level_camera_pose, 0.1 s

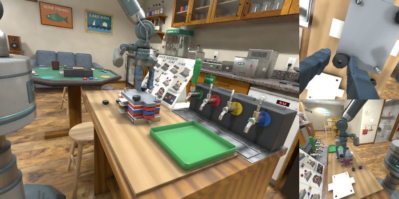R -28 176 716, 1 100 -1, -87 0 -49, 41. Camera 295, 3 30 95, 99 -10 0
R493544429501600499413500451041

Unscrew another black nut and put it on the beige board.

R493544431501600500400501501041
